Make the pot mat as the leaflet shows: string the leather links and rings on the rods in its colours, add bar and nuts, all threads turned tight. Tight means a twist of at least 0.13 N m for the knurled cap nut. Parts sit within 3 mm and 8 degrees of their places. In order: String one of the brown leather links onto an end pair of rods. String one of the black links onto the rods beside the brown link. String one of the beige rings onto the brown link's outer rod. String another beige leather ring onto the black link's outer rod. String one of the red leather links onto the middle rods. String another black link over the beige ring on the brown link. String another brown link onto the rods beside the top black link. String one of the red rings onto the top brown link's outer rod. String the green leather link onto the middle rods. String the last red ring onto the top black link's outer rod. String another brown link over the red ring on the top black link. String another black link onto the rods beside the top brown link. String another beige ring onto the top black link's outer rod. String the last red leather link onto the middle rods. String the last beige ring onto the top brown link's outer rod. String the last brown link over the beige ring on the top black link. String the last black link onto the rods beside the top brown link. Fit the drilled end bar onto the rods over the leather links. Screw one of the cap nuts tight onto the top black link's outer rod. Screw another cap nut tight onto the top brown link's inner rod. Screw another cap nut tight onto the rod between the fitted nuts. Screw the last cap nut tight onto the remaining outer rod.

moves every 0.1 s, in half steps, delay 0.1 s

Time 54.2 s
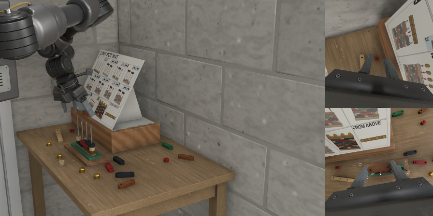C515 R424604624539588527557500418063e437503589 L396619684498588547600500504034e347525652

R477516506e470512511
R493514503e489508504
R498506500e502506500
Re502504500
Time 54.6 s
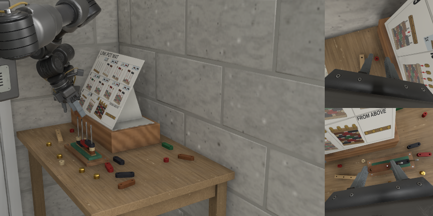C515 R419606625540588525554500416063e434505590 L396620684498588547600500504034e347525652

hold
hold
hold
hold
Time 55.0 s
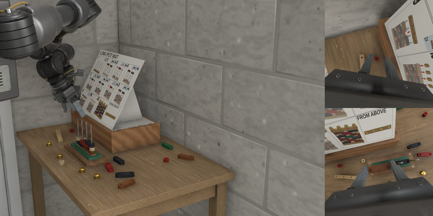C515 R419606625540588525554500416063e434505590 L396620684498588547600500504034e347525652

R502500498
hold
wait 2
R500504500500502500500
R502508500
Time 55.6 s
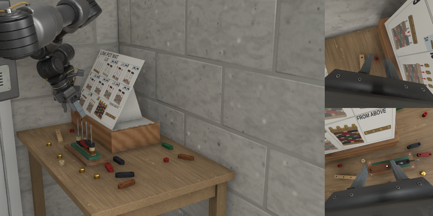C515 R419606625540588525554500416063e434506590 L396619684498588547600500504034e347525652

R502514500
R500514500
R500510500
hold
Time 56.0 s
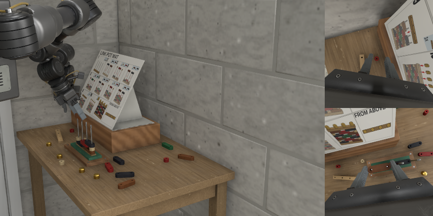C515 R420608625540588525553500416063e434507590 L396620684498588547600500504034e347525652

hold
hold
R500512498 L496506497
R500526498 L494516497
R500546500 L498540500
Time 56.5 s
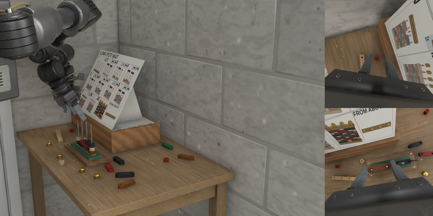C515 R420611625540588525553500415063e433509591 L395621684498588547600500504034e347526652

R498564500 L504558503
R502580502 L506560503
R502570502e504570499 L506540503
R498552498e505560497 L502518498
